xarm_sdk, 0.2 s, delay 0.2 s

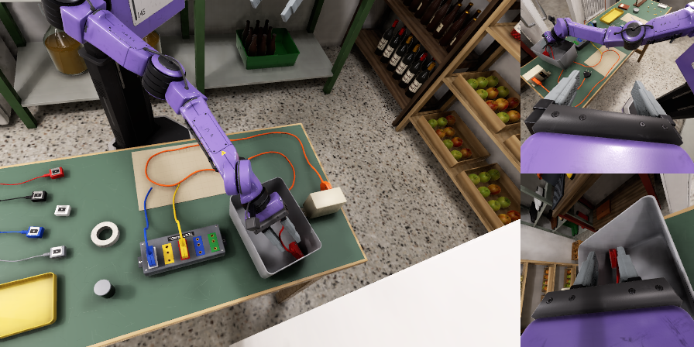R 825 -417 91, 82 -13 -56, -49 -67 -56, 36. L 499 30 358, -12 -84 -54, -97 22 -14, 94. Camera 773 -722 792, -12 53 -84, 88 45 16
right.set_servo_cartesian([825.1, -416.5, 90.6, -134.8, -37.7, -67.8])
right.set_gripper_position(330)
left.set_servo_cartesian([498.6, 29.6, 357.8, -165.6, -56.3, -115.0])
left.set_gripper_position(850)

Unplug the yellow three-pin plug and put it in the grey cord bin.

right.set_servo_cartesian([785.3, -417.6, 133.9, -137.5, -39.0, -66.6])
left.set_servo_cartesian([498.5, 29.7, 357.9, -165.6, -56.3, -115.0])
